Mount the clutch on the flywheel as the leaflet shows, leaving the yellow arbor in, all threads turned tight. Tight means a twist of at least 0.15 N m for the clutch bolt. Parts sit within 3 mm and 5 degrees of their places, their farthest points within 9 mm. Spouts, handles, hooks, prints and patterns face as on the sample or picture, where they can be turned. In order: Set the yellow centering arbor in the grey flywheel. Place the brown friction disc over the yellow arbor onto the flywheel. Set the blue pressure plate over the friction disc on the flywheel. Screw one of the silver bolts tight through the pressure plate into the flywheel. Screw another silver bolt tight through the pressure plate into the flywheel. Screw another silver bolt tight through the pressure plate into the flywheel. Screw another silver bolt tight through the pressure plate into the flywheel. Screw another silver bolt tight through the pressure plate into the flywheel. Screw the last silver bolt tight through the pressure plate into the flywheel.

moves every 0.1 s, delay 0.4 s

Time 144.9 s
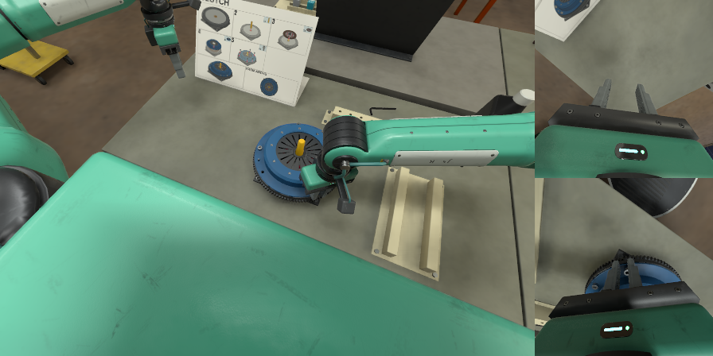C562 R531631310500600499404499471017e622557291 L436605397500600499533499406046e372549330

R505499479
R508499488
R507499503
R502500516
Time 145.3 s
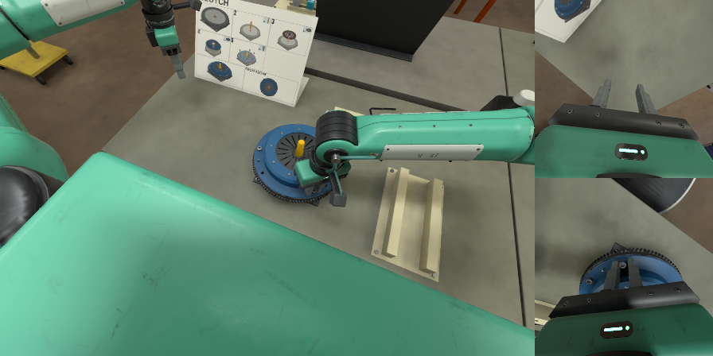C562 R529631309500600500404500472016e619557291 L436606397500600499533499406046e371549329

R495500516
R490500510
R493500495
R500499482
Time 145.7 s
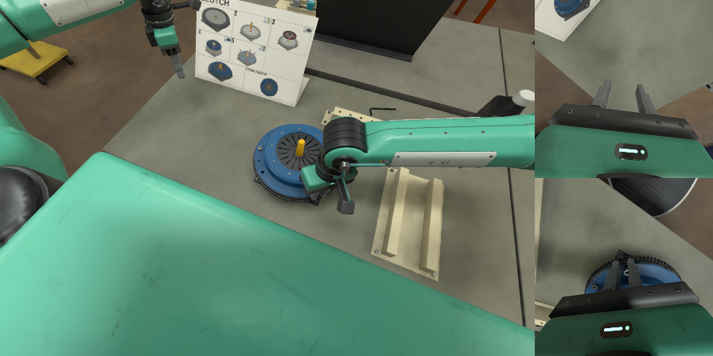C562 R531631310499600499404499471016e622557291 L436605397500600499533499406046e372549330

R505499479
R508499488
R507499503
R502500516e498497502
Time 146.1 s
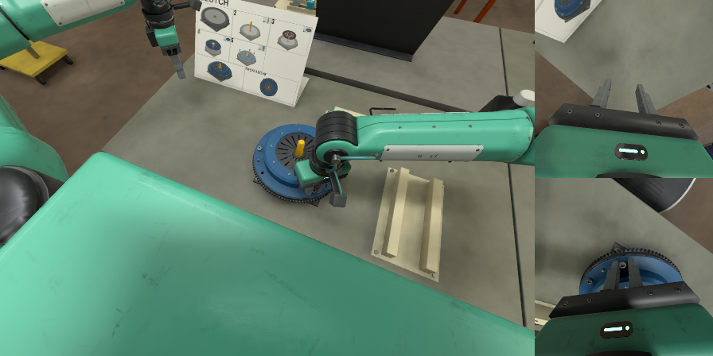C562 R529631309500600500404500472016e619558291 L436606397500600499533499406046e371549329

R495500516
R491499510
R493499495
R500500482
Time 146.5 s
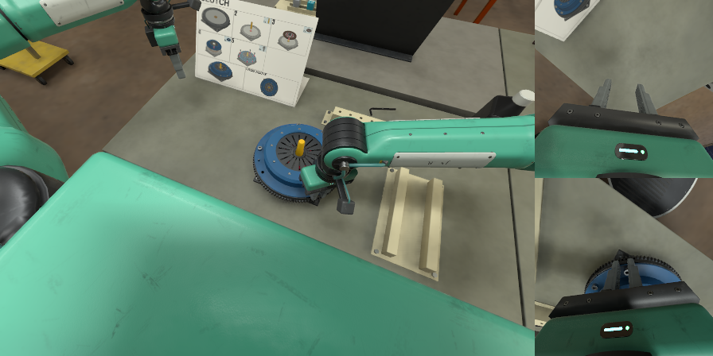C562 R531631310499600499404499471017e622557291 L436605397500600499533499406046e371549330

R505500480
R508499488
R507499502
R502500516
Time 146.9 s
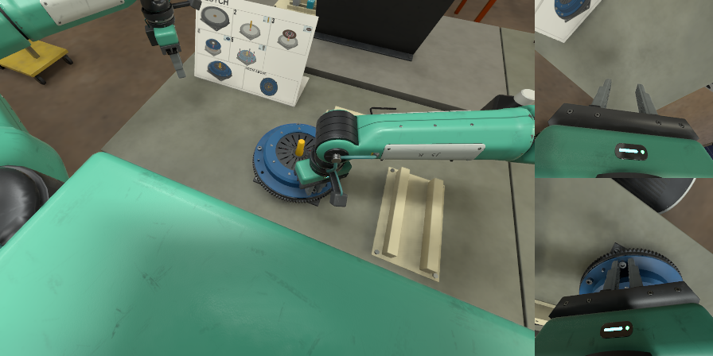C562 R529631310500600501404500472015e619556291 L436605397500600499533499406046e371549329

R495500516
R490500511
R493500495
R500500482
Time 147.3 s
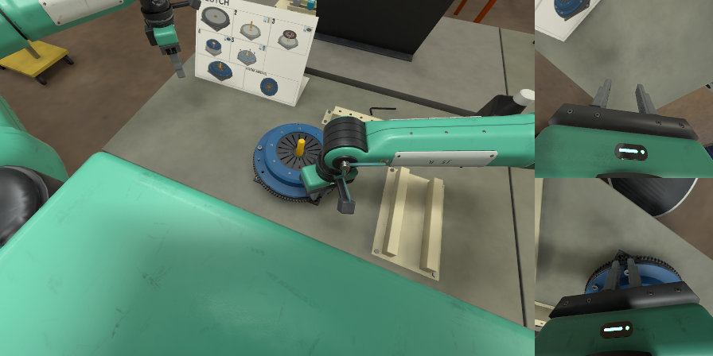C562 R531631310499600499404499471017e622557291 L436605397500600499533499406046e371549330

R505499479
R508499487
R507500502
R502500516e497498502
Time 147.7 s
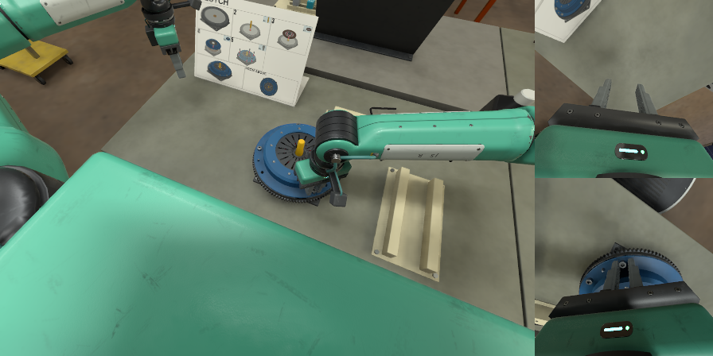C562 R529631310500600501404500472016e619557291 L436605397500600499533499406046e371549329

R495500516e491497507
R489500513
R492500498
R500500484
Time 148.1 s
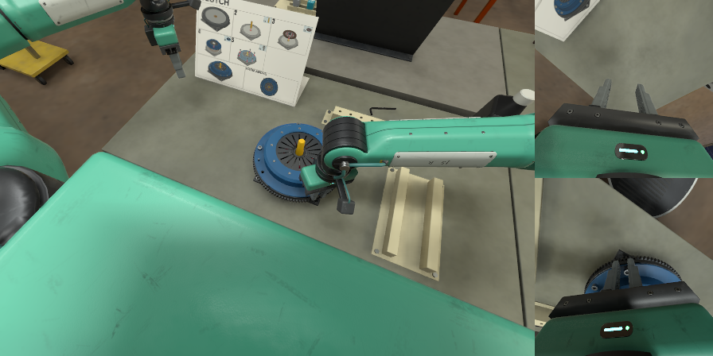C562 R531631309500600499404500471016e621557291 L436605397500600499533499406046e371549331

R505499480
R508499486
R508500495
hold
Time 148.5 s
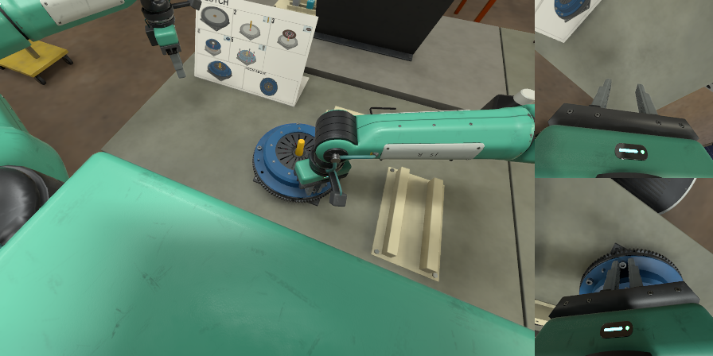C562 R529631310500600501404501472015e619556291 L436605397500600499533499406046e371549329

hold
hold
hold
R499500508
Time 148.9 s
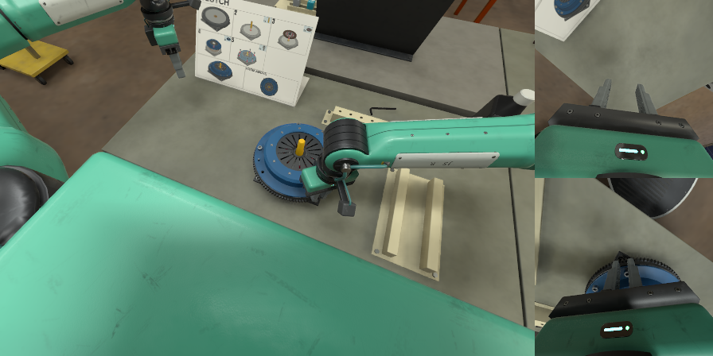C562 R532631308500600500404500472015e623556290 L436605397500600499533499406046e371549330

R497500514
R492500511
R488500509
R489500504
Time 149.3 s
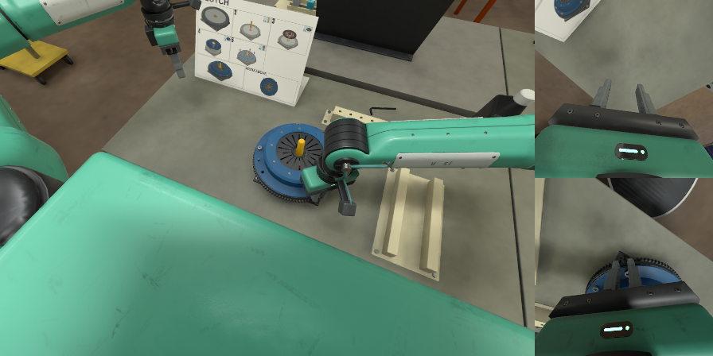C562 R532631309500600500404500472015e622556290 L436605397500600499533499406046e371549330

R492500501503499502500
R499500499501492501500
R500499504501485502500
R500499504501483502500
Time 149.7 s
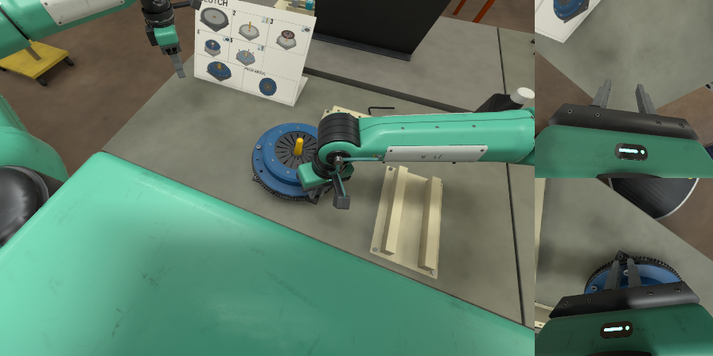C562 R529631310501600499404500472016e618557293 L436605398500600499533499406046e371549331

R500500501501484501500
R500500499500490500500
hold
hold
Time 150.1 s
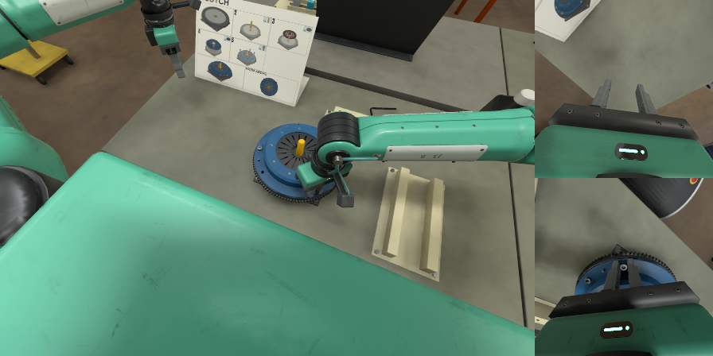C562 R530631311500600500411500455015e620556292 L436605397500600499533499406046e371549330

R501500499500500501485
hold
hold
hold
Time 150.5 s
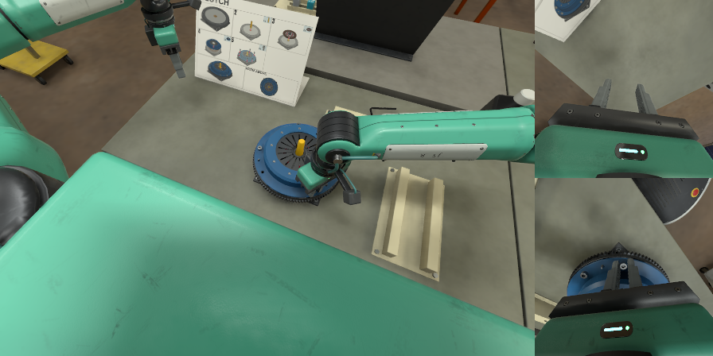C562 R530631311500600500415500448015e619556292 L436605397500600499533499406046e371549330

R500500498500502500500
R500500498500511500500
R500500498500521500500e500502500
R500500498500527500500
R500500498500529500500
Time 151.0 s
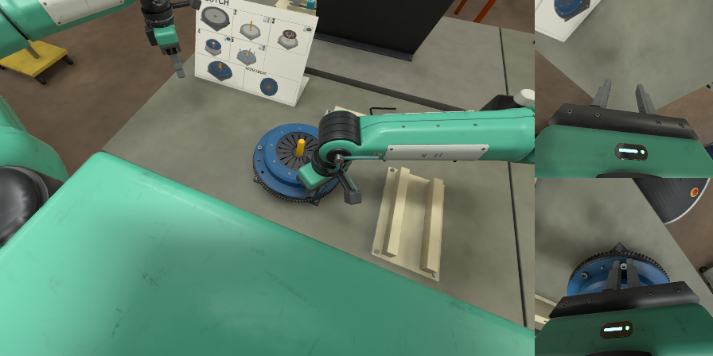C562 R530631311500600500414500448011e620556292 L436605397500600499533499406046e371549330

R500500499499528500500
R500500499499524500500
R501500499500514500500
hold
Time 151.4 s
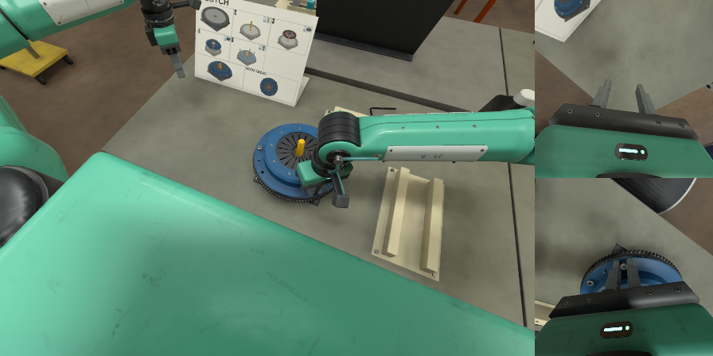C562 R530631311500600501402500482012e620557291 L436605397500600499533499406046e371549330

R501500498500499500500
R501500498500497500500
R501500498500497500500
hold
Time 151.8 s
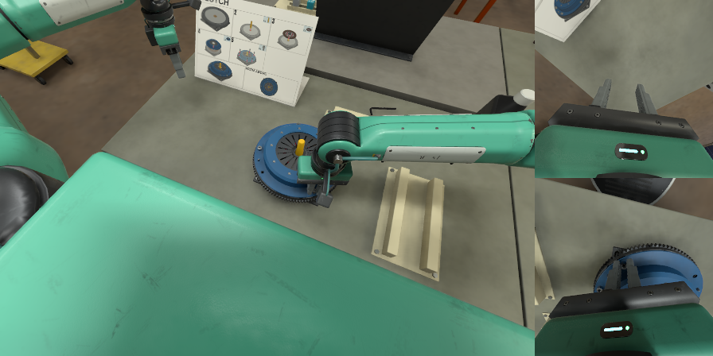C562 R530631311500600500400500504012e620559291 L436605397500600499533499406046e371549330

hold
R501500499500501500500
R501500499500503500500
hold
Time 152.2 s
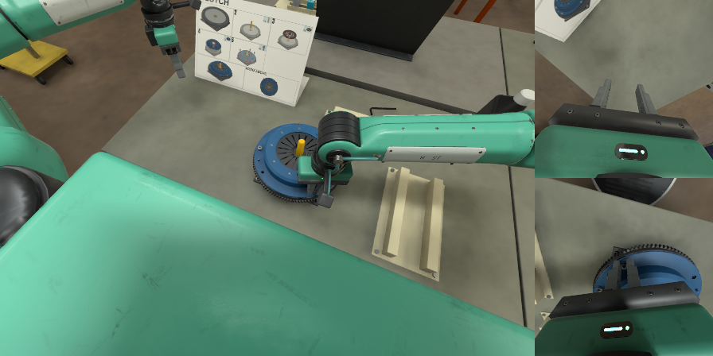C562 R530631311500600500400500502012e620559291 L436605397500600499533499406046e372549330

hold
hold
R501500499500501500510
R501500499500501500505
hold
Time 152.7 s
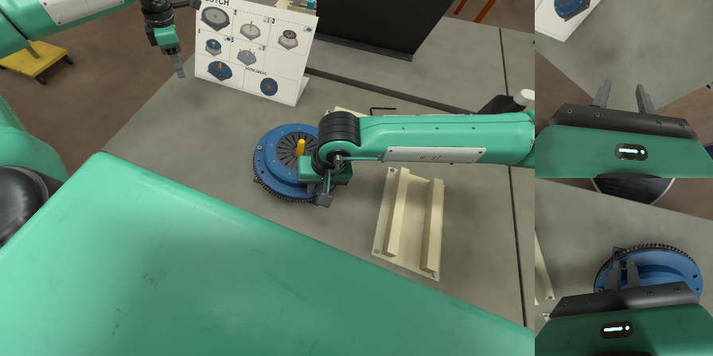C562 R530631311500600500400500504012e620559291 L436605397500600499533499406046e372549330

hold
R500498498
R500495498
R500487499e499489501
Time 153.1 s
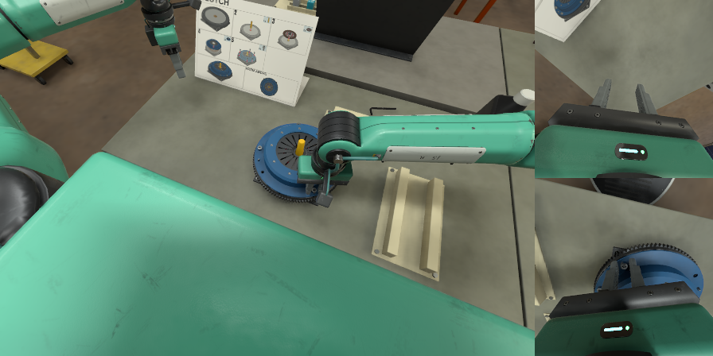C562 R530631311500600500400500505017e620559291 L436605397500600499533499406046e372549330

R500479499
R501476500
R504481502
R510488507500501500500
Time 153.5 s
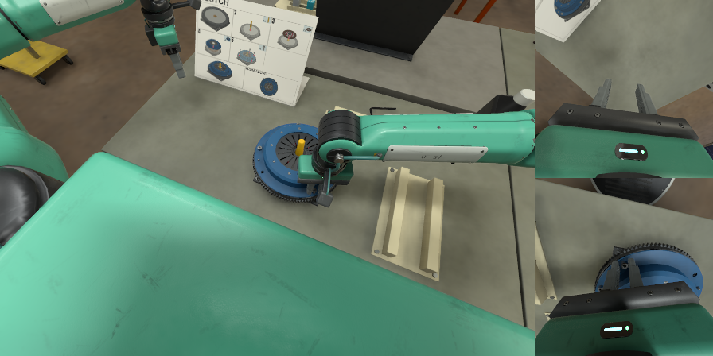C562 R530629311500600500400500505017e620557291 L436605397500600499533499406046e371549330

R518494513500503500500
R526498519500505500500
R533500525500506500500
R538500529501507500500
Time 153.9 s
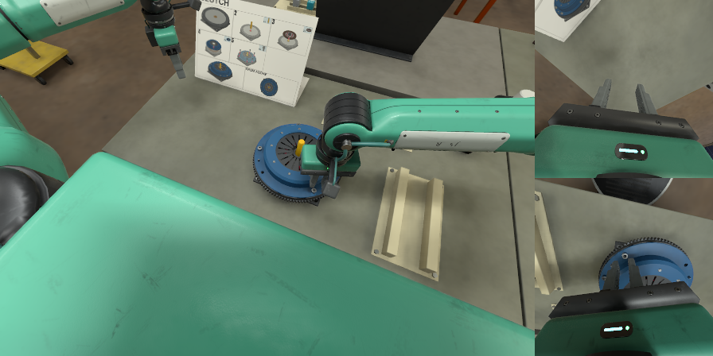C562 R532621313500600500400500505017e622552290 L436606397500600499533499406046e372549330

R540499530501507500500
R540499530500507500500
R539499531500507500500
R539500531501507500500e508498491
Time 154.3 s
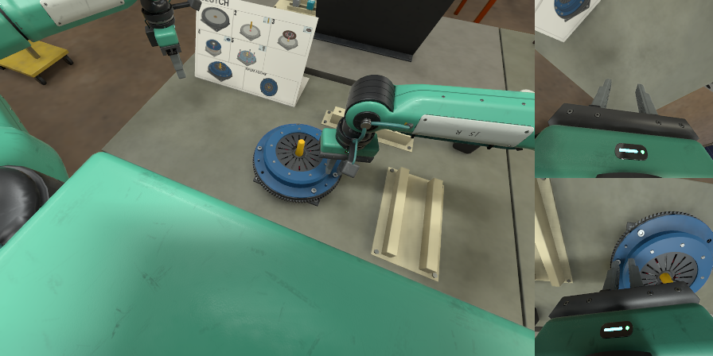C562 R545621324500600500401500514017e630552283 L436605397500600499533499406046e371549330

R540500531501507500500
R541499530501507499500
R540499530500507499500
R539499531500507500500
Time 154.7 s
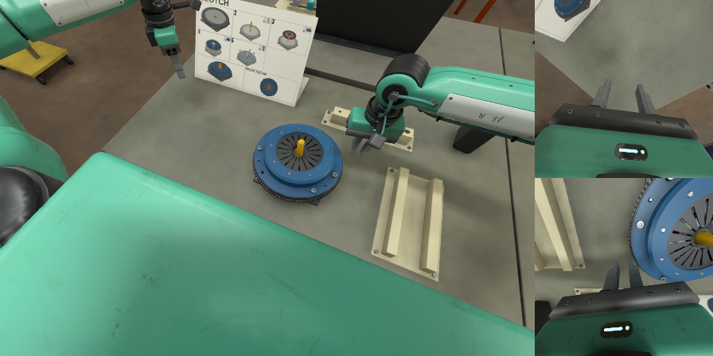C562 R563621338499600500403499525017e635552278 L436605397500600499533499406046e371549330

R540499531501507500500
R539499529501507500508
R536499527501506500500
R529501522501505499500
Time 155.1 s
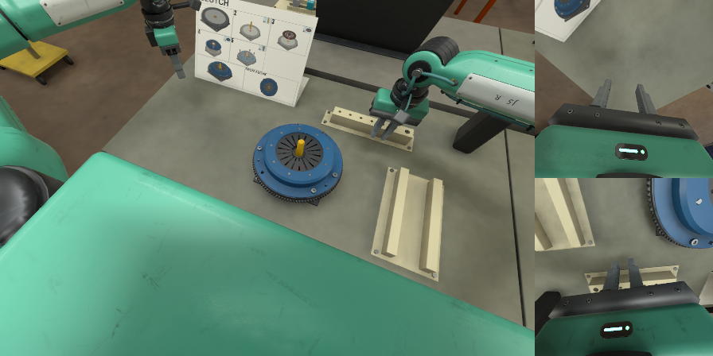C562 R580621352499600499406500535017e636552277 L436606397500600499533499406046e371549330

R521503516501504499500
R513509509
R506517504500501500500
R502522500
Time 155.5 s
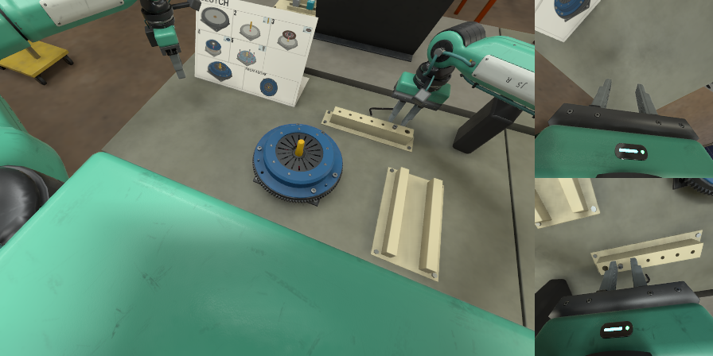C562 R596621364499600500410500544025e634554278 L436606397500600499533499406046e371549330

R500523499
R500518499
R500511498
R501504498
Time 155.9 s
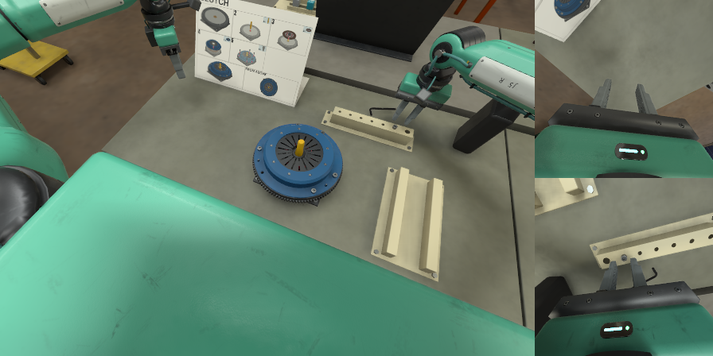C562 R599628367499600499411500546025e633557280 L436606397500600499533499406046e371549330

R501501499
hold
hold
hold
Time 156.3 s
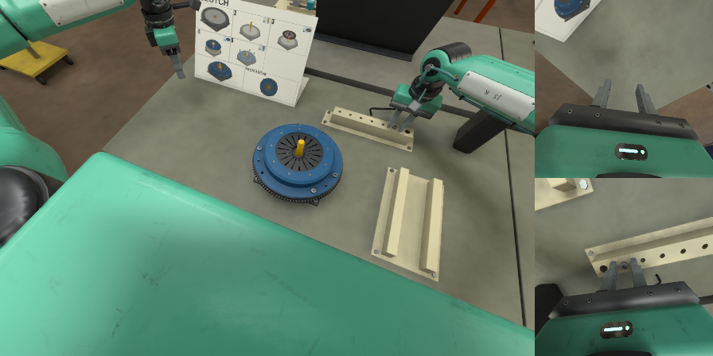C562 R599634367500600500411500546025e632560280 L436606397500600499533499406046e371549330

hold
R501500499501500500485
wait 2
R500500499500500500497
hold
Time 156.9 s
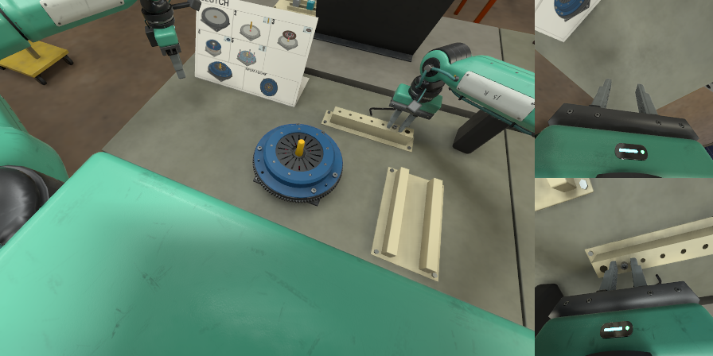C562 R599634367500600500411500546024e632560280 L436606397500600499533499406046e371549330

R500500499500500500497
R500499499
R500496499
R500488499
R500477499
R500468498e501483500
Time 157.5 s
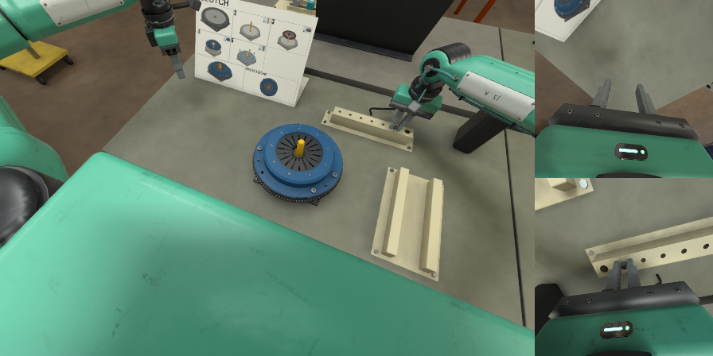C562 R599634367500600500411500546012e632560280 L436606397500600499533499406046e371549330

R500465498
R501463499
R501464499
R499468498
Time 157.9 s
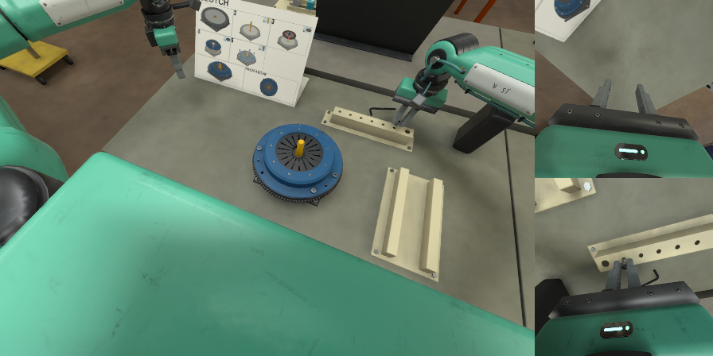C562 R599625367500600500411500546012e633555280 L436605397500600499533499406046e371549329

R497476497
R492485495500501500500
R483494491500502500500
R472498488500503501500
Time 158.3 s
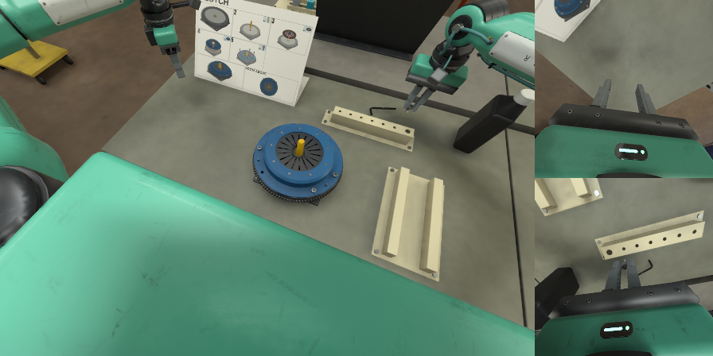C562 R599610367500600500411500546012e633548279 L436605397500600499533499406046e371549330

R463498484500504501500
R457499481500504500500
R454499480500504500500
R453499480499505500500
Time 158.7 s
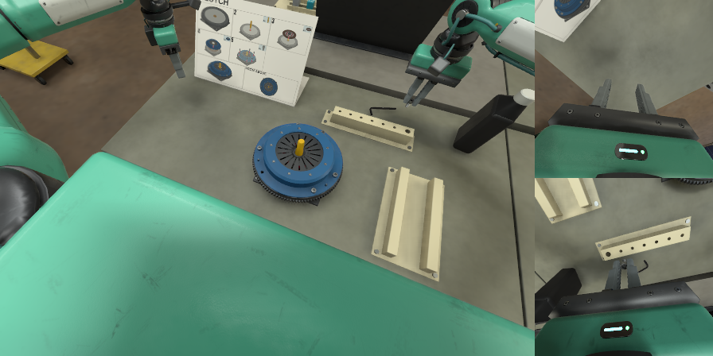C562 R591606364500600500413500548012e633546279 L436605397500600499533499406046e371549330

R454499480499505500500
R453499480500505501500e486495513
R454499480500505501500
R453499479500505500500
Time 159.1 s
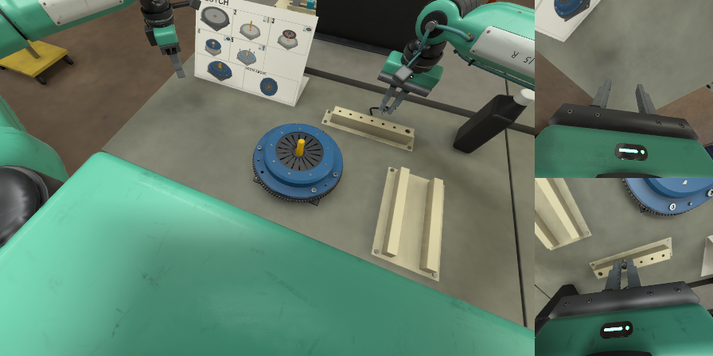C562 R572606356500600500416500554012e630545282 L436605397500600499533499406046e371549330

R453499480500505500500
R453499480499505501500
R454499480499504501500
R454499480500504500500
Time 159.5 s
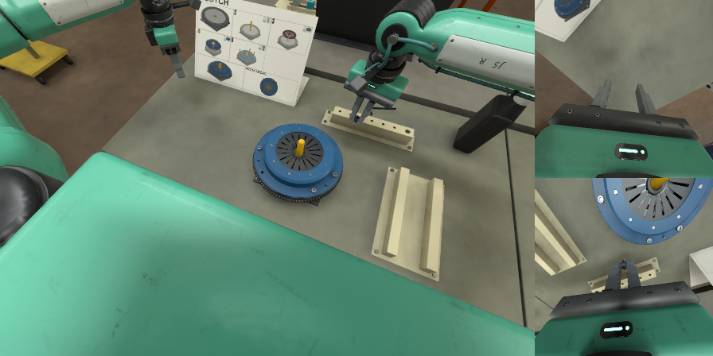C562 R551606348500600500421500561012e624543288 L436605397500600499533499406046e371549330

R454499480500505500500
R454499480500505500500
R453499480500505500500
R455499481500505501500
